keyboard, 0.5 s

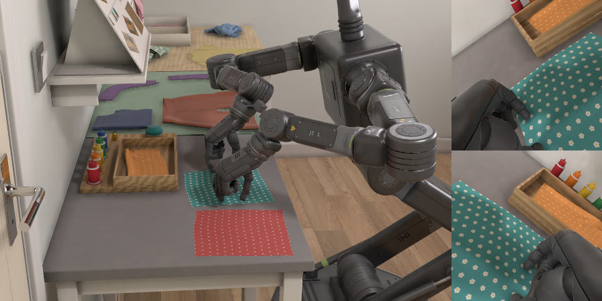R -7 683 1565, 5 99 -13, -97 2 -23, 22, tips 15 21 124, 15 72 125, 6 43 74, -9 40 66, -21 39 59. L 18 683 1394, 0 99 14, 100 -1 6, 21, tips 15 -22 125, 15 -73 125, 6 -44 74, -10 -40 66, -21 -39 60. Base. Camera 1478, 0 38 93, 100 0 0

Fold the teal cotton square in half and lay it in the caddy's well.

R> a1 f2 s1 x8 thumb 0 5 -1 index 1 -5 -1 middle 0 0 -1 ring -1 0 -1 L> a1 f2 l1 x13 thumb 1 -12 -2 index 1 9 -2 middle 0 0 -2 ring 0 0 -2 little 0 0 -2
